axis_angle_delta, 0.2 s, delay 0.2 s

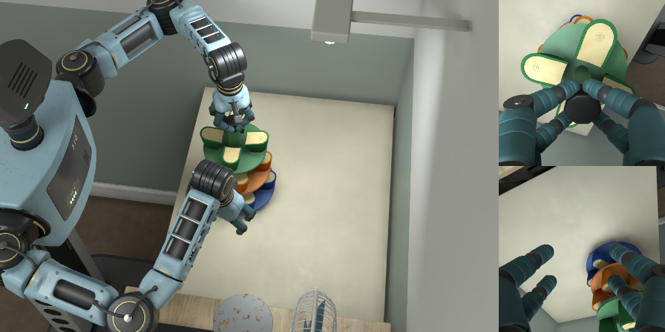R 465 2 259, 6 16 -99, -93 36 0, 55, tips 19 -36 131, 19 36 131, -19 36 131, -19 -36 131. L 432 238 304, -1 0 -100, -93 -38 0, 2, tips 20 8 127, 19 -10 128, -19 -15 130, -19 17 130. Base. Camera 671 -664 1537, -12 53 -84, 99 17 -4

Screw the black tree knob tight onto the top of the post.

right position: -0.1 0.0 0.0; rotation: -0.79 -0.61 -0.07 0.1; gripper: 5.6; thumb: 0.0 -0.1 0.0; index: 0.0 0.1 0.0; middle: 0.0 0.0 0.0; ring: 0.0 0.0 0.0
left position: -0.3 0.1 0.0; rotation: 0.00 0.00 -1.00 56.3; gripper: 0.0; thumb: -0.1 -0.9 -0.4; index: 0.0 2.1 -1.2; middle: 0.0 2.6 -1.3; ring: 0.0 -2.8 -1.4
base: 0.0 0.0 0.0
